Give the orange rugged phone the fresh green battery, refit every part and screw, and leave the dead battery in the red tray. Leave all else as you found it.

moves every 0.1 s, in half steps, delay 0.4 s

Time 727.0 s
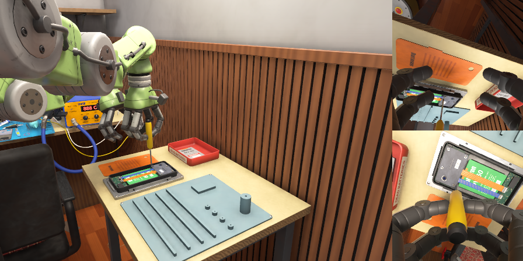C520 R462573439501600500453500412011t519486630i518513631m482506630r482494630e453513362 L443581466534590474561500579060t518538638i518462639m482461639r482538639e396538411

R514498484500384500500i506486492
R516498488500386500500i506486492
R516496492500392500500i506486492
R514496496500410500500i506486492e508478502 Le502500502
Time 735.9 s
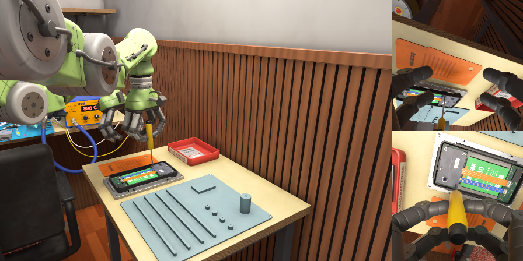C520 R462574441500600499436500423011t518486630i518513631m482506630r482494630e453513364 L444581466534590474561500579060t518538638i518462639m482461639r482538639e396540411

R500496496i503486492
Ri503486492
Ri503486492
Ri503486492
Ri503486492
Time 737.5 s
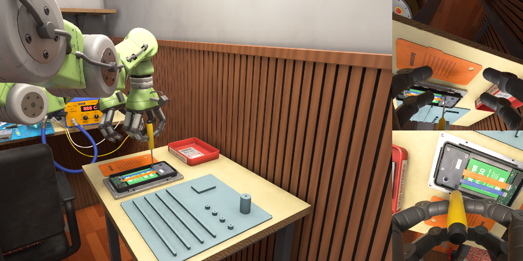C520 R463574441500600500439500421011t518486630i518513631m482506630r482494630e453514363 L443581466534590474561500579060t518538638i518462639m482461639r482538639e396540411

R500500496i502486493
R498496496i502486493
R498490496i502486492
R498488496i502486492
Ri502486492
Ri502486492
R500496498i502486492
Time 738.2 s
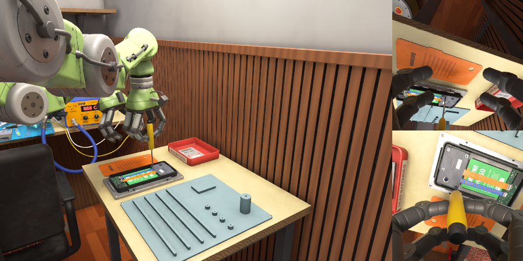C520 R463574441501600500439500421011t518486630i518513631m482506630r482494630e453514364 L443581466534590474561500579060t518538638i518462639m482461639r482538639e396540411

Ri502486492
Ri502486492
Ri502486492
Ri502486492
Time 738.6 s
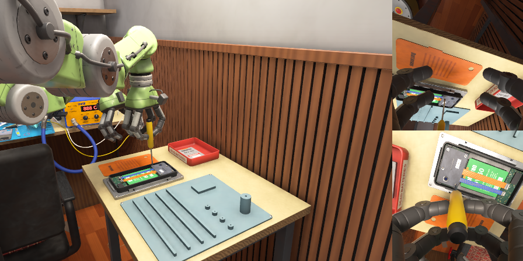C520 R463573440500600500439500421011t518486630i518513631m482506630r482494630e453513363 L443581466534590474561500579060t518538638i518462639m482461639r482538639e396540411

Ri502486492
Ri502486492
Ri502486492
Ri502486492
Ri502486492
R500502496i502486492
R500506494i502486492
R500506494i502486492
R500504496t500508496i502486492
R500502498i502486492
R500502496i502486492
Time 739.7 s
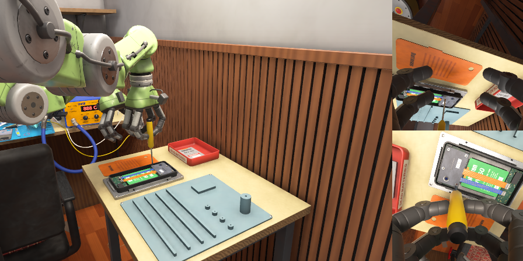C520 R463573441500600500439500421011t518486630i518513631m482506630r482494630e453513364 L443581466534590474561500579060t518538638i518462639m482461639r482538639e396540411

Ri502486492
Ri502486492
Ri502486492
Ri502486492
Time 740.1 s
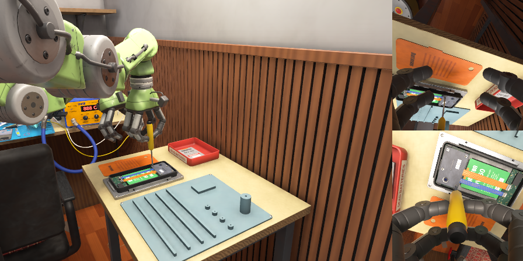C520 R463574440500600500439500421011t518486630i518513631m482506630r482494630e453514363 L443581466534590474561500579060t518538638i518462639m482461639r482538639e396540411

R500500498500508500500i502486492
R502500504500530500500i502486492
R506500508500556502500i502486492
R512500508500582502500i502486492
R514500506500600500500i502486492
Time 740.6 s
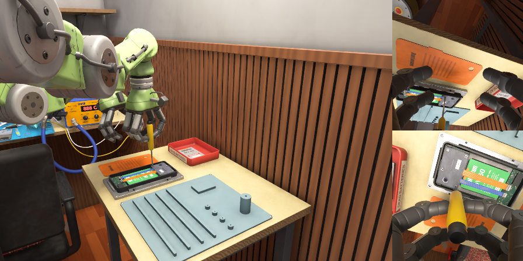C520 R463574440500600500438500421011t518486630i518513631m482506630r482494630e453514363 L443581466534590474561500579060t518538638i518462639m482461639r482538639e396540411

R516500502500608500500i501486492
R518500498502610500500i501486492
R518500494502610500500i501486492
R516500492500606500500i501486492
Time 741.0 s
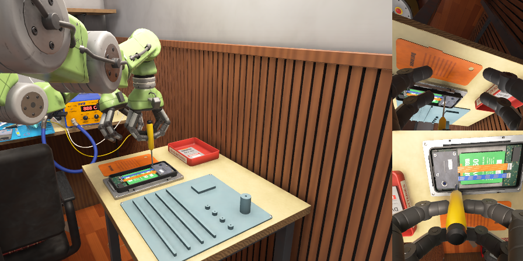C520 R465574442500600499409500458011t518486630i518513631m482506630r482494630e454512366 L443581466534590474561500579060t518538638i518462639m482461639r482538639e396540411

R512500492500586500500i501486492
R508498492500558500500i501486492
R502496494500520500500i501486492
R498494498500494500500i501486492
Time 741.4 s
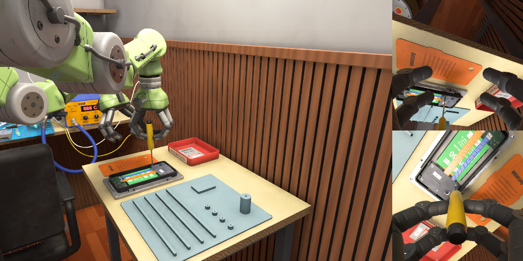C520 R468574443500600500407500536011t518486630i518513631m482506630r482494630e456513366 L443581466534590474561500579060t518538638i518462639m482461639r482538639e396540411

R498492498i501486492
R500490498502496500500
hold
hold
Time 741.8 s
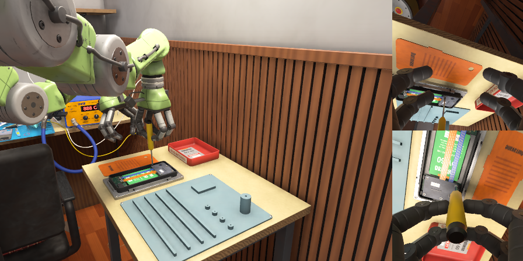C520 R470574442499600499423500564011t518486630i518512631m482506630r482494630e457514366 L444581466534590474561500579060t518538638i518462639m482461639r482538639e396540411

hold
hold
hold
Lt500501501
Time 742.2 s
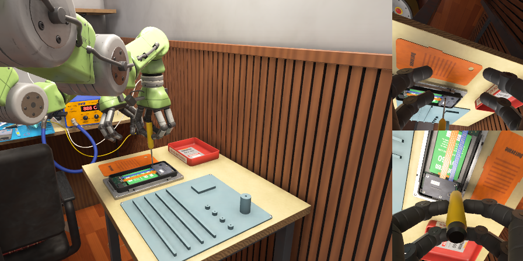C520 R470573442499600500421499561011t518486631i518513631m482506630r482494630e457513366 L443581466534590474561500579060t518538638i518462639m482461639r482538639e396540411

Lt500507505i500494504m500494504r500506504
Lt500519509i500481508m500482508r500519508
Lt500526508i500473508m500473508r500527508
Lt500526503i500474504m500474504r500526504
Li500482500m500482500r500518500
Lt500509499
Rm500490493r500510493
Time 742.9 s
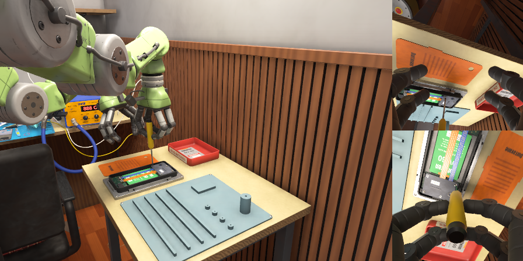C520 R470573442499600500421499561011t518486631i518513631m482506630r482494630e457513366 L443581466534590474561500579086t518551646i518449645m482449645r482551645e396540411

Rt500509495
Rr500511493
R498490496 L500498494502492504500t500491500i500506500m500505500r500494500
R498472496 L500500486506474508500t500487500i500511500m500511500r500489500
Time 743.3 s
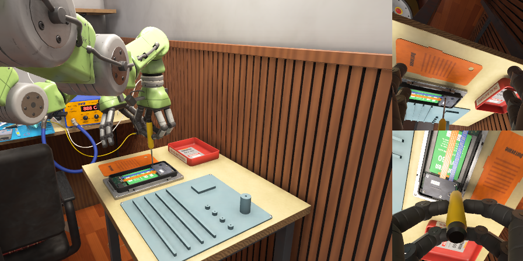C520 R470573442499600500421499561011t518486631i518513631m482506630r482494630e457513366 L443581466534590474561500579126t518573647i518426646m482426647r482574646e396540411

R508458488 L503502476510452514500t500489500i500512500m500512500r500488500
R529452471500498500500 L505504466509434522500t500492500i500511500m500511500r500488500
R551460449 L507504462507424526500t500494500i500512500m500511500r500488500
R572476434 L509506464505420528500i500512500m500511500r500488500
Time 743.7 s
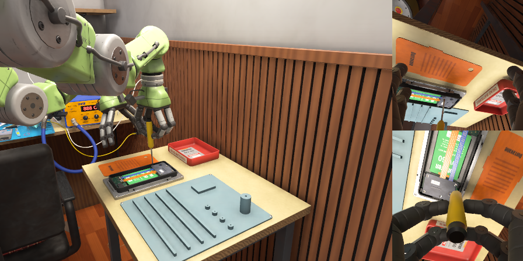C520 R469572442500600500421500561011t518486631i518513631m482506630r482494630e457513366 L443581466533591477557500582123t518569647i518429647m482429647r482570647e396540411

R584494426498498500500 L509506466501420530500t500495500i500510500m500510500r500495500
R588500426 L509506470495420530500t500494500i500505500m500504500r500495500
R588500426498498500500 L507506472493426524500t500493500m500503500
R586500424 L505506478494442518500t500501500i500505500m500505500r500494500
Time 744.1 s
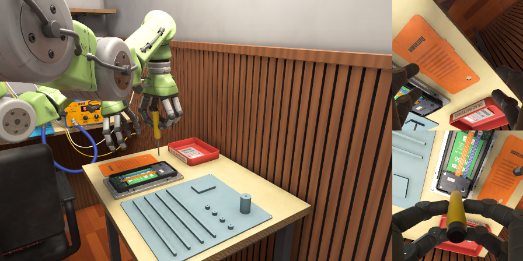C520 R477563436500600501420499561011t518486631i518513631m482506630r482494630e459515362 L444582460524597497512500599097t518557647i518444647m482444647r482555647e395545399

R584500422498498498500 L502502484494462512500t500502500i500501500m500501500r500499500
R584498422498496498500 L502498490496482506500t500497500m500501500
R584498424 L500498496i500504500m500504500r500496500
R588500424500498500500 Lt500497500i500499500m500499500r500501500
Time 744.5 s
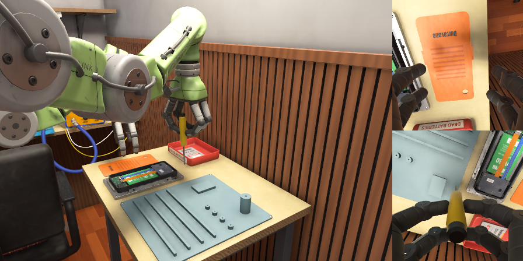C520 R496563420499600500420499560011t518486631i518513631m482506630r482494630e466520352 L445584454504600502458500591083t518550647i518451647m482451647r482549647e398546395

R582500428 Lt500499500m500499500r500501500
R572500438
R551506453
R527516475498498498500
